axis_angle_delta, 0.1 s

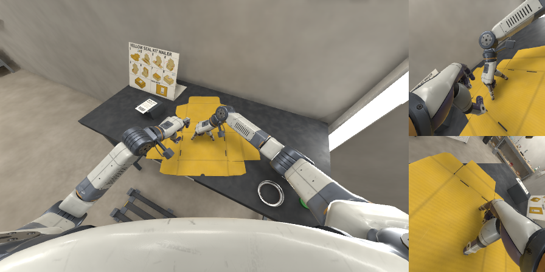R 568 11 12, 1 1 -100, 4 100 1, 74, tips 14 -14 122, 15 107 123, 6 44 75, -10 40 67, -21 39 59. L 495 91 163, 34 -26 -91, -74 52 -42, 29, tips 16 -17 107, 16 -77 108, 6 -44 74, -10 -40 66, -22 -39 60. Base. Head 0 54. Camera 123 0 647, 59 0 -81, 0 -100 0

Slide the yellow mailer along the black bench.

right position: -2.8 -0.2 -0.7; rotation: 0.49 0.87 -0.11 0.8; gripper: 6.0; thumb: 0.6 0.6 0.2; index: 0.1 -0.2 0.1; middle: 0.0 0.0 0.0; ring: 0.0 0.0 0.0; little: -0.1 0.0 0.1
left position: -2.3 -2.6 -3.6; rotation: -0.26 -0.58 -0.77 3.9; gripper: 2.9; thumb: 0.0 0.0 0.0; index: 0.0 0.0 0.0; middle: 0.0 0.0 0.0; ring: 0.0 0.0 0.0; little: 0.1 0.0 -0.1
base: 0.0 0.0 0.0
head: 0.1 -0.1
